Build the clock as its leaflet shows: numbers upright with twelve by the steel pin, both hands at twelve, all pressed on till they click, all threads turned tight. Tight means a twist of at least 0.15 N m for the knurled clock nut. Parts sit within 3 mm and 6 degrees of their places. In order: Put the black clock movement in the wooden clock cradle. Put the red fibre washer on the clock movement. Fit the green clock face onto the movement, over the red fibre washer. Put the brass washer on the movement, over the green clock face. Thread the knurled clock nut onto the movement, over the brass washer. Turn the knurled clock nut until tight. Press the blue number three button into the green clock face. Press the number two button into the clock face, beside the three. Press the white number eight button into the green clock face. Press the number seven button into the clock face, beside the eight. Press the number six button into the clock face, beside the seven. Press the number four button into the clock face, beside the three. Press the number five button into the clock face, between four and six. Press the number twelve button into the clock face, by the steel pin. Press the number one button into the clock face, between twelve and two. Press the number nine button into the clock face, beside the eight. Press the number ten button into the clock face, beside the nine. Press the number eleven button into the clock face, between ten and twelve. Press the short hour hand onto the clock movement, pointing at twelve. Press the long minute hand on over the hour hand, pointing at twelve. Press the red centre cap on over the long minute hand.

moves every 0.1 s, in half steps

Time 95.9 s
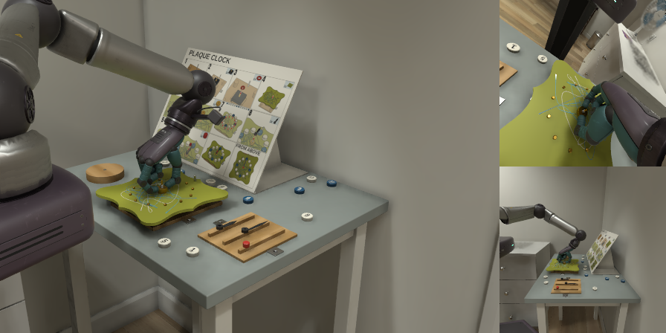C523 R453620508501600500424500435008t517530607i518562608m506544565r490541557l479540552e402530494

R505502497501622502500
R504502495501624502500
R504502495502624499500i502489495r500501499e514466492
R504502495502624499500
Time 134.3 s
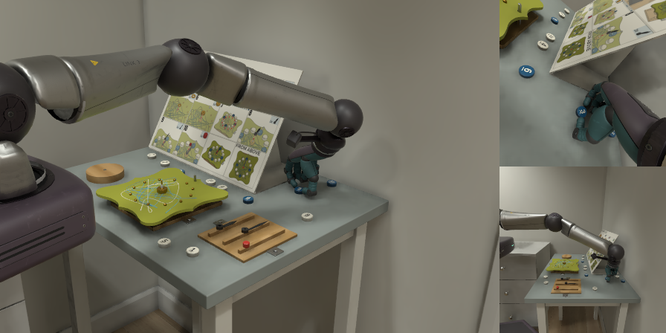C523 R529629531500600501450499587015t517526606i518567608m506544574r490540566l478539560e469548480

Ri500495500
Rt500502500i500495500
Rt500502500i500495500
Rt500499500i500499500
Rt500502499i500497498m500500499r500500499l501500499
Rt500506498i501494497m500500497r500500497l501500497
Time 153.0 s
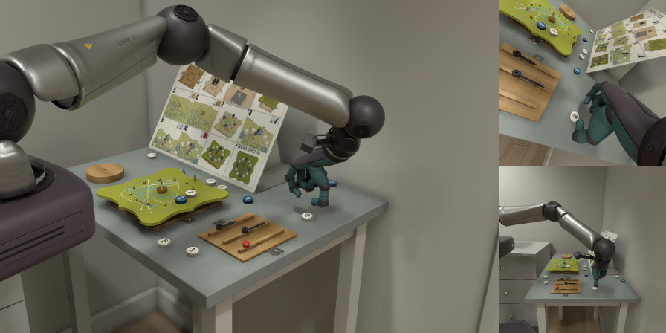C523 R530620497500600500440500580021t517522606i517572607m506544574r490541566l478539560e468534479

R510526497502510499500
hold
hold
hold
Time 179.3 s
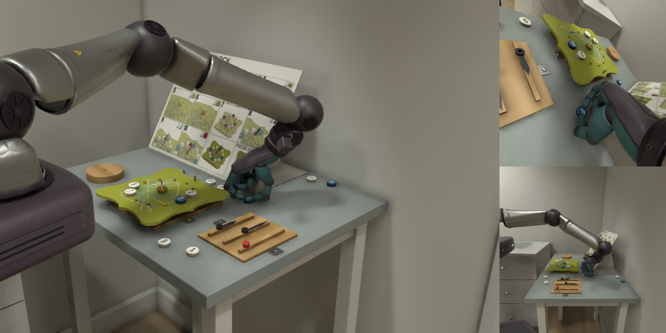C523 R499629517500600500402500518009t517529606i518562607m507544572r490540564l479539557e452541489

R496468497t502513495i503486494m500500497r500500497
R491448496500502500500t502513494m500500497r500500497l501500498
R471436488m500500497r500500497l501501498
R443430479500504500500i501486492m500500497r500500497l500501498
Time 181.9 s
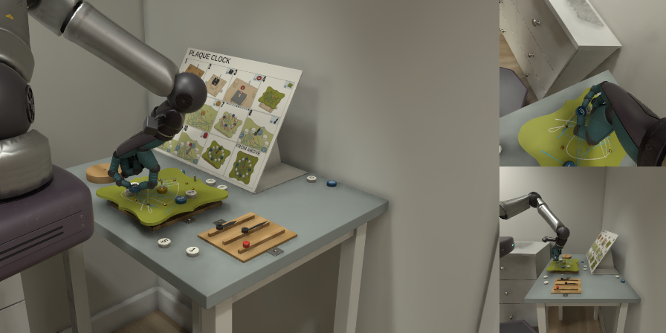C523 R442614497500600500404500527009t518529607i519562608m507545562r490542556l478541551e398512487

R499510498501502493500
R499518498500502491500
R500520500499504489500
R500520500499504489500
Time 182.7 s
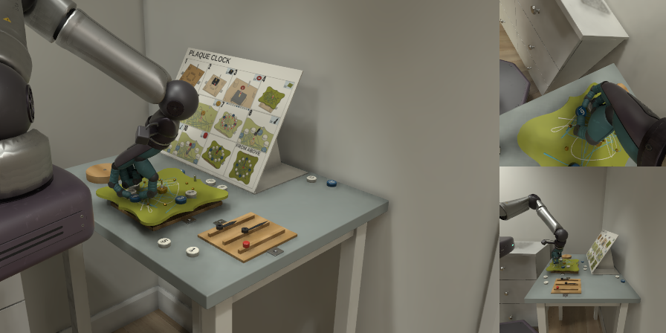C523 R442620498508600499405508529009t518529607i519562608m507545562r490542556l478541551e395515488

R501514497
hold
hold
Rt502513493i501486494r500501499
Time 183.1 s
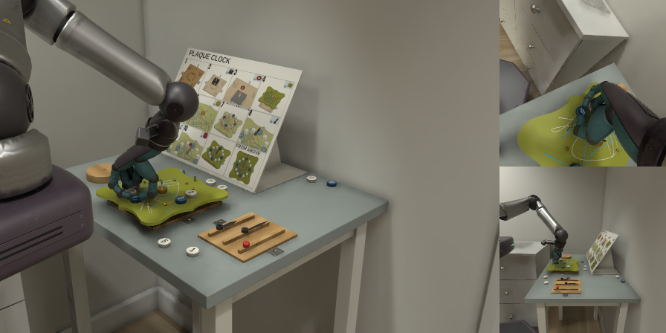C523 R442620498508600499405508529009t518529607i519563607m507545562r490542556l478541551e394516488

R499510498
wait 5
R501504497
R501500497t502510496i502489496
Rt501504499i501496499
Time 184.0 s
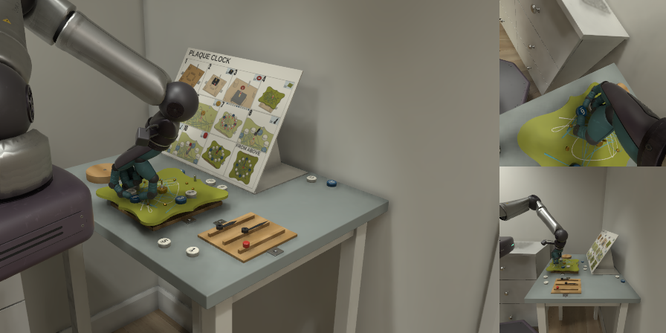C523 R442620498508600499405508529009t518529606i518562608m507545562r490543556l478541551e394516488

R501500497t500499500i500501500
Rt499496500i499503500
Rt499494500i499505500
Rt499493501i499507500m500499505r500498504l500500503
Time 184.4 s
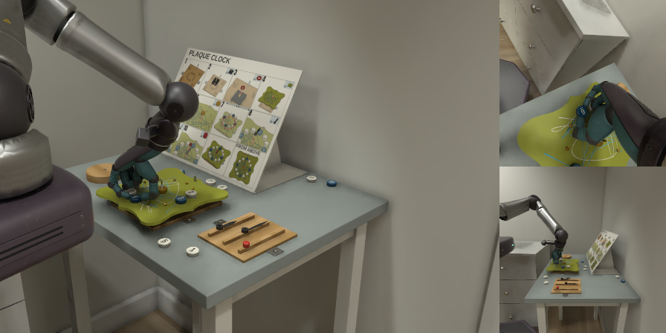C523 R442620498508600499405508529016t518524607i517567608m507545563r490543556l478541551e394516488

Rt499497500m500499506r500499504l500499503
Rm500501507r500498507l501498506
R499496498m500500506
R499488498m499500505r500500504l500500503
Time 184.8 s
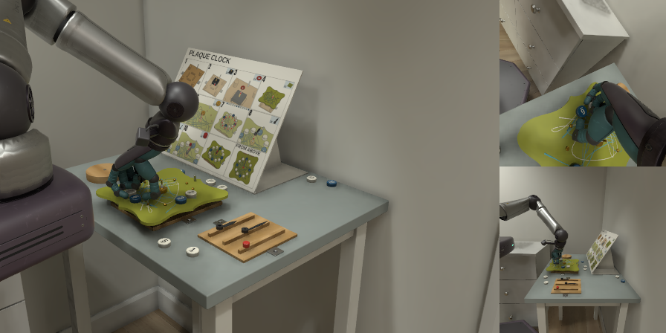C523 R442620498508600499405508529020t517523607i517571608m507544572r490540563l479539557e394516488

R503480501r500500502l500500502
R516470509503502501500m500500502r500500502l500500502
R535466522504502500500
R560468543509506500500r500500501
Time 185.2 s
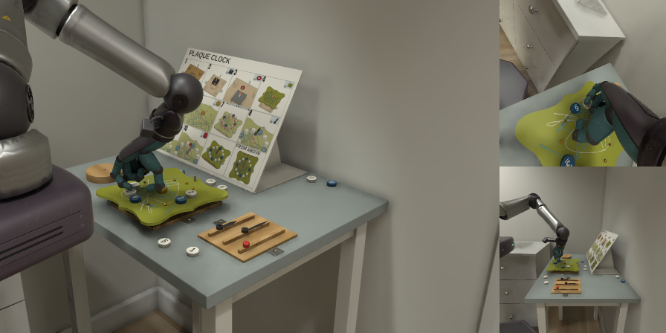C523 R445616500508600500405507530020t517523607i517571608m506544574r490540565l478539559e395514488

R577478558512508500500
R590488569513508500500e573520522
R596494573513508500500e580528522
R600498575513506500500e584532520
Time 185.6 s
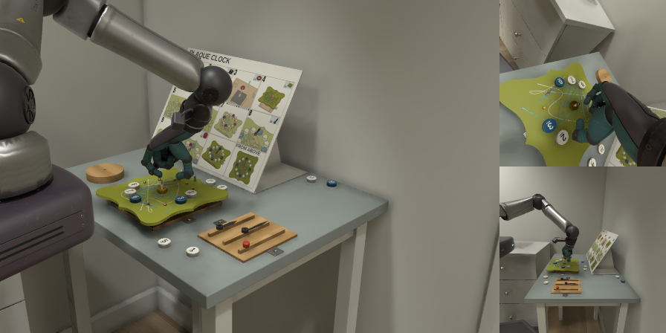C523 R457614511508600506406505534020t517523607i517571608m506544574r490540566l478539559e407516491

R600498575513508500500e586532517
R596502573513508500500
R589506568513508500500
R580516559513508500500
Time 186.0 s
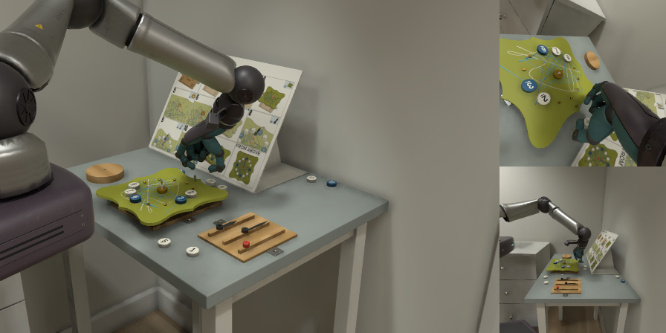C523 R475614525508599513408503539020t517523607i517571608m506544574r490540566l478539559e421521493

R567526548512506500500
R549534535509506500500
R533538523509504500500
R518532513
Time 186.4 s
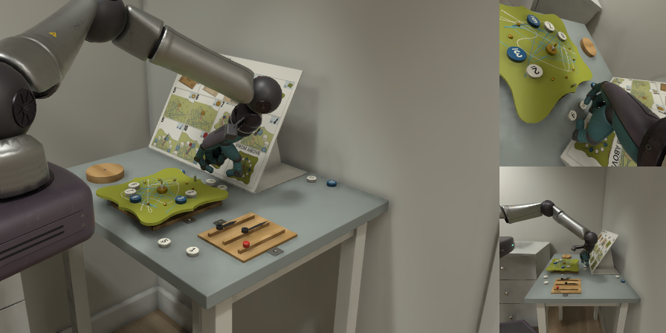C523 R484620531508598518409500542020t517523607i517571608m506544574r490540566l478539559e431527493

R507526505504502500500
R503514501
hold
hold
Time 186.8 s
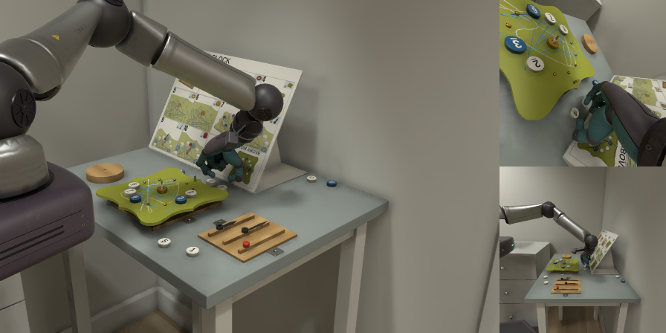C523 R484623532509598519410500543020t517523607i517571608m506544574r490540566l478539559e432529494

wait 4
R501506497
R500514496
R500524496
R501526497
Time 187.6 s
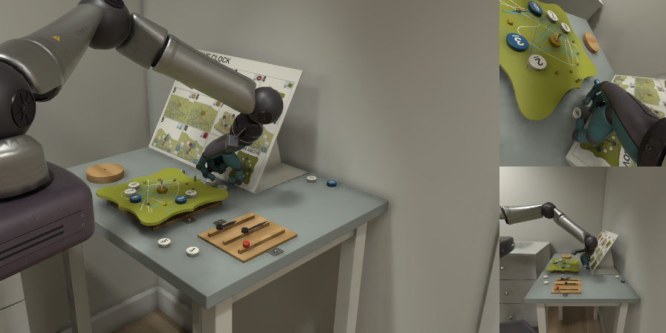C523 R484625532509598519410500543020t517523607i517571608m506544574r490540566l478539559e433530494

R499524498
R499520498t501505500i501495500
hold
R501504497502502499500i500495500
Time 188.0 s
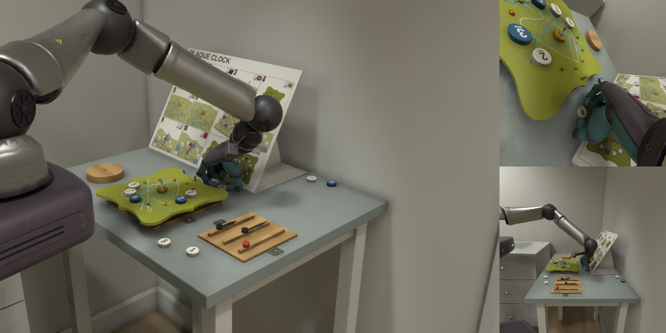C523 R484628532509598519410500543016t517525607i517568608m506544574r490540566l478539559e434533494

Rt500502500i500495500
Ri501495500
Rt500502500i501495500
Rt500500499i500498499
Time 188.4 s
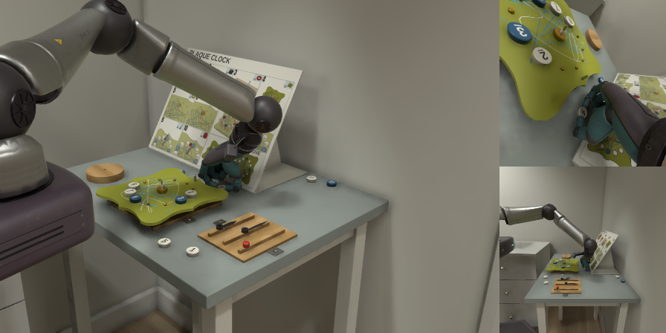C523 R484629532509598519410500543011t517527607i518563608m506544574r490540566l478539559e433532494

Rt500504497i500496497m500500497r500500498l500500498
Rt500508496i501493495r500500497l501500497
R501494497t501511495i502490494m500500497r500500497
R501484497t501511495i502488494m500500497r500500497l501501498
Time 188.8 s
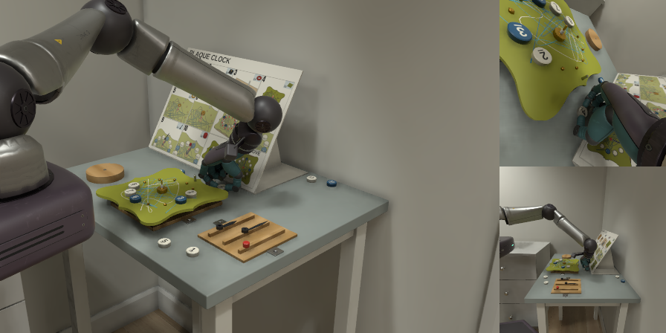C523 R484629532509598519410500543009t518529606i518563607m507544571r490540563l479539557e433532494

R500468496t501513495i503486494m500500497r500500497l501500498
R495450491m500500497l500500498e483474498
R484438475500498500500m500500497r500500497l500500498
R467430452
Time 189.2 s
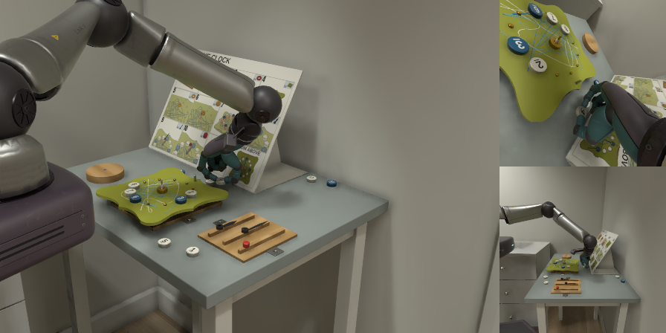C523 R483622531509598519410500543009t518530607i520562608m507544567r490540560l479540554e431528494

R450440425500496500500i501486492m500500497r500501497l500501498
R435458406
R428478393e440456490
R425492388500498500500t501513493m500501498r499501499l500501499e440464490
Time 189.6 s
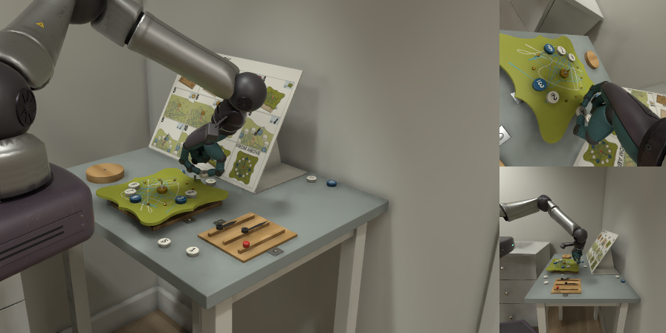C523 R474614517509598520409500542009t518530607i520562608m507544564r490541557l479541552e421518492

R428498393e449472489
R434500404498496501500e459476491
R443500417r500501499l500500499e468482492
R456500431e476486493
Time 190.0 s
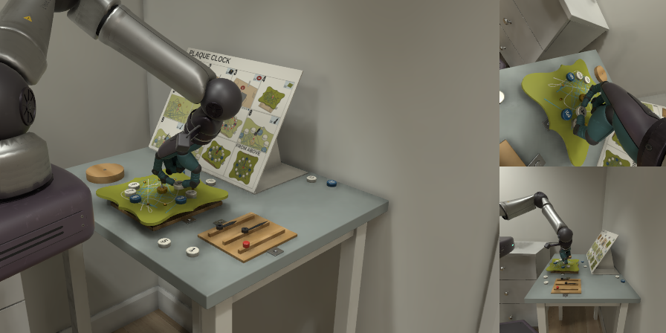C523 R463614501509598520409500540009t519530607i520562608m507545563r490542556l478542551e413513490

R466500446e481490494
R476500461e486494496
R484498475
hold
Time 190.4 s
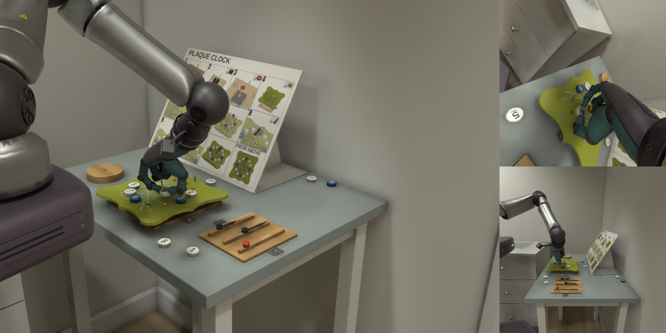C523 R458614494509598520408500540009t519530607i520562608m507545563r490543556l478542551e411512489

hold
hold
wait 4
R502504499498500501500
R502510499495502503500
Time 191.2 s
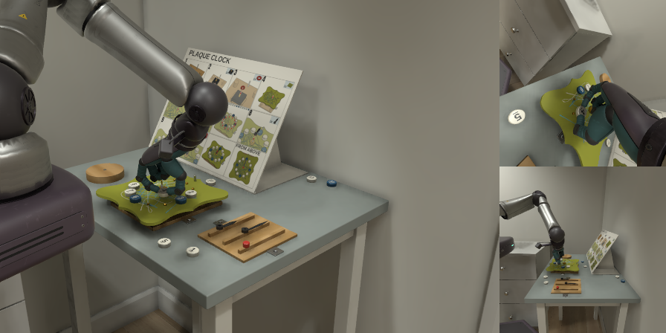C523 R457614493509598519408500540009t519530607i520562608m507545563r490543556l478542551e411512489

R502518499490504503500
R502522499489506504500
R500520500490506503500
R502518499
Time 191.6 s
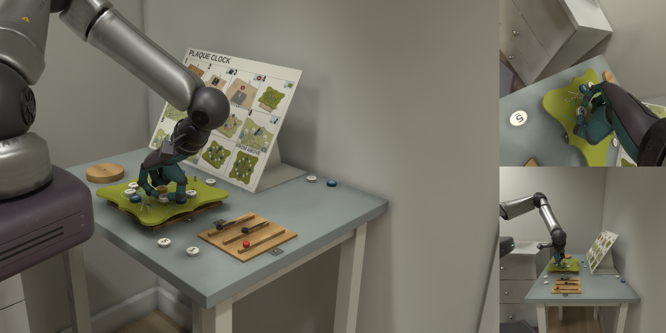C523 R458617493507599513409501542009t519530607i520562608m507545563r490543556l478542551e411514490

R502516499
R501518497t502513494r500501500
R499518498
R499516498
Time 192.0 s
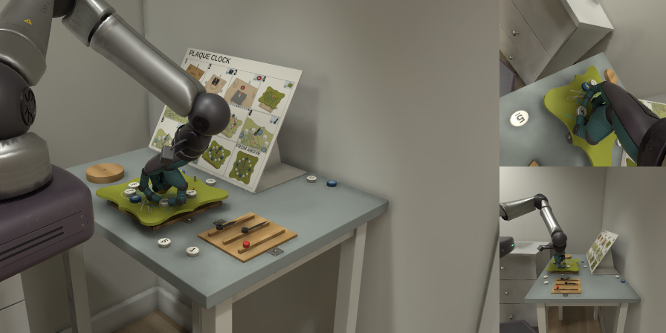C523 R458620493507599512410501543009t519530607i520562608m507545563r490543556l478542551e412516491

hold
hold
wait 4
R499506498
R499502498t501509497i500488495
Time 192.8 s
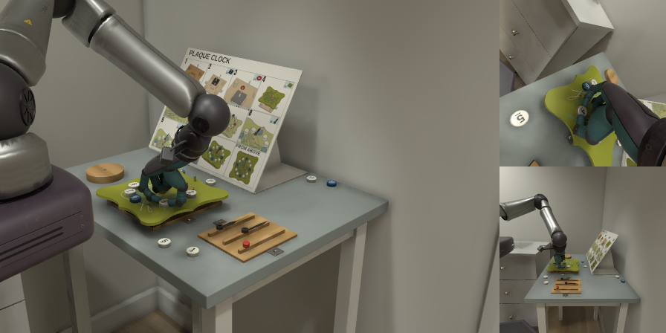C523 R458620493507599512410501543009t519530606i520563608m507545563r490543556l478542551e412516491

R499500498t501503499i500496499
Rt500499500i500501500
Rt500497500i501503500
Rt499494500i500505499
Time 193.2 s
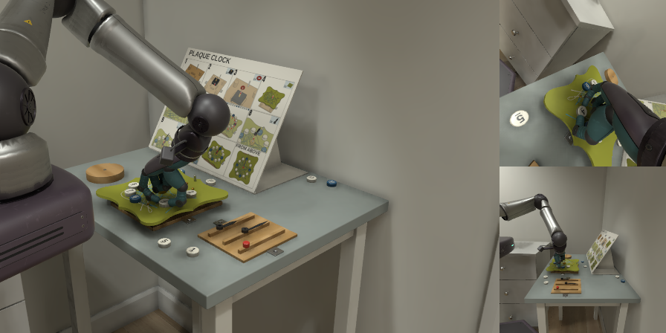C523 R458620493507599512410501543012t519528606i520565608m507545563r490543556l478542551e412516491

R501500497t498492501i499507499m500499505r500498503l500499504
Rt498494500i498505500m500499506r500499503l500499503
Rt499499500m500500506r500498506l501498506
R501496497m500500506r500499504l501500503
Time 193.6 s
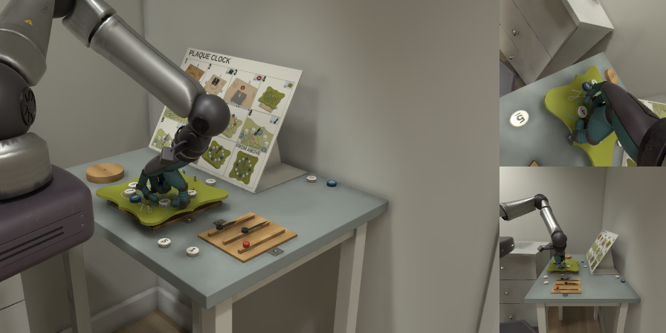C523 R458620493507599512410501543021t517522606i518571608m507544569r490541561l478540556e412516491

R501490497500502500500i499500500m500500505l500500503
R500482496500504500500r500500502l500500502
R501478486498512501500r500500502
R502478474499522503500t499500500i499501500m500500501r500500502e499486494
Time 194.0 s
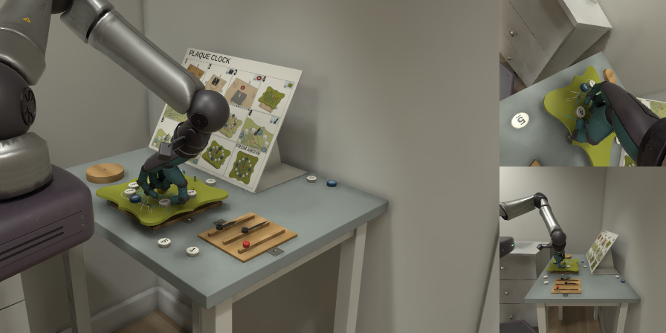C523 R458618492507599511412501547020t517523606i517571608m507544574r490541564l478540558e412515490

R504484470499534503500r500500502l501500501
R504490470500542504500i500501500
R505494472500546504500r500499501
R504496473498548505500l500499501
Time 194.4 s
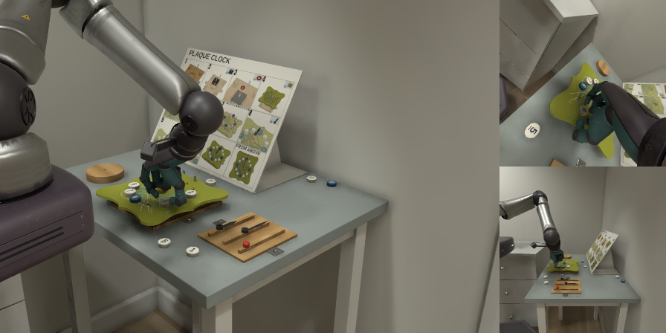C523 R458616488507599509425499566020t517523606i517572608m507544574r490540566l479540559e413512489

R504496470498550505500
R505498468498550505500e505490497
R506498465500550504500
R505498463499548503500
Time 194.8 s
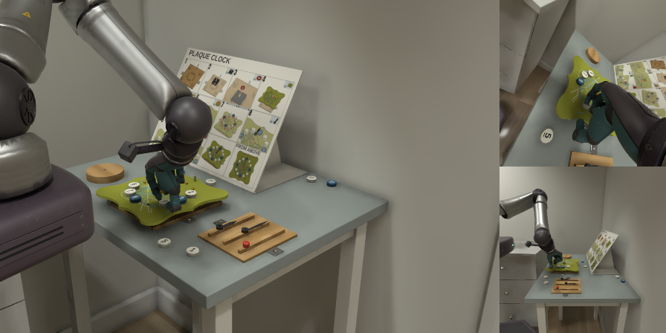C523 R459616483507600507447498585020t517523606i517572608m507544574r490540566l479539560e414510489

R504498461499548503500
R504500461498548505500
R505502463498548505500e508494498
R506502465498548505500e506496499
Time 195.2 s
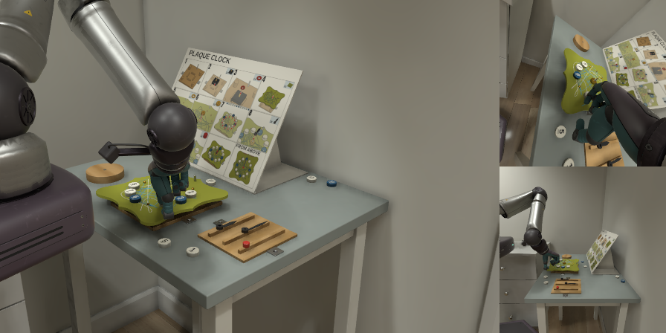C523 R460616477505600504473497596020t516523606i517572608m507544574r490540566l479539560e416508488

R505504468499548503500e502496499
R505504468499550503500e503494496
R504506470500550504500e501494497
R505508472498550505500e498496496
